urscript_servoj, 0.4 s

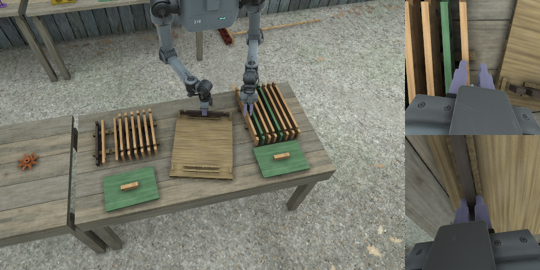R joints -11 0 -19 106 -35 -96 -21, 324 -85 69, 1 0 -100, 96 -28 1, 13. L joints -16 13 -19 115 -2 -65 13, 414 154 106, 49 -11 -86, -21 -98 0, 22. Torso joints 490. Base. Camera 1382 -339 1390, -56 13 -82, 22 98 0
servoj([-0.1871, 0.0012, -0.3246, 1.8414, -0.6105, -1.6776, -0.3606]) # right
rq_move(219) # right
servoj([-0.2848, 0.2227, -0.3237, 2.0032, -0.0370, -1.1420, 0.2286]) # left
rq_move(196) # left
set_torso([0.490])
set_base([0.000, 0.000, 0.0000])

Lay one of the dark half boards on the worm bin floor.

servoj([-0.1829, 0.0047, -0.3304, 1.8297, -0.6119, -1.6667, -0.3606]) # right
rq_move(255) # right
servoj([-0.2852, 0.2216, -0.3222, 2.0031, -0.0388, -1.1418, 0.2285]) # left
